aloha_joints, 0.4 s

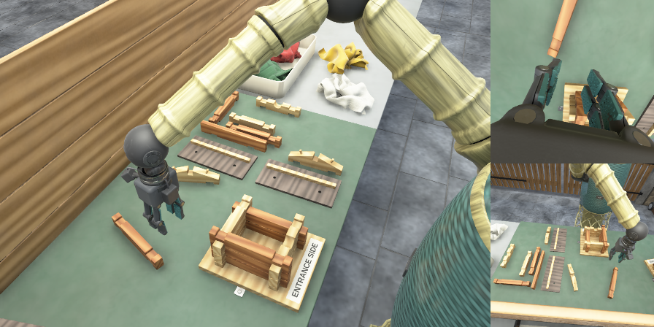R joints 126 0 49 90 -46 -58 64, 715 171 157, -1 -1 -100, -1 -100 1, 46. Torso joints 613. Base. Camera 231 499 880, 42 -57 -70, -81 -59 -1
[2.194, -0.008, 0.855, 1.571, -0.803, -1.015, 1.118, 0.41, 0.613, 0.000, 0.000, 0.000]

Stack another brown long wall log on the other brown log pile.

[2.061, -0.096, 0.825, 1.300, -0.784, -1.070, 1.091, 0.41, 0.613, 0.000, 0.000, 0.000]
